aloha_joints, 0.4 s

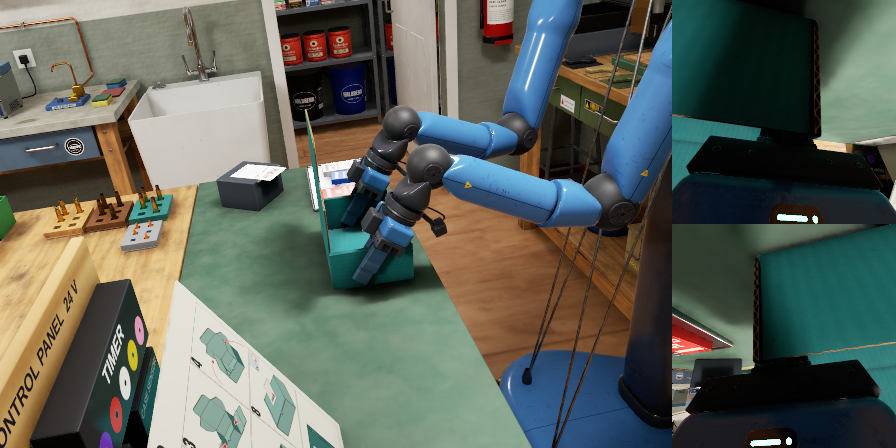R joints -19 15 100 -13 -83 20, 616 -79 933, 57 -3 -82, 6 100 0, 13. L joints -8 14 101 -3 -80 5, 635 145 935, 58 -3 -81, 6 100 0, 13. Torso joints 694. Base. Camera 765 1008 1493, -10 -88 -46, -98 17 -11
[-0.146, 0.251, 1.760, -0.052, -1.394, 0.083, 0.14, -0.338, 0.262, 1.747, -0.221, -1.445, 0.358, 0.14, 0.694, 0.000, 0.000, 0.000]

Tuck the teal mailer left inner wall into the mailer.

[-0.090, 0.293, 1.677, -0.026, -1.358, 0.050, 0.05, -0.360, 0.346, 1.600, -0.229, -1.377, 0.377, 0.32, 0.694, 0.000, 0.000, 0.000]
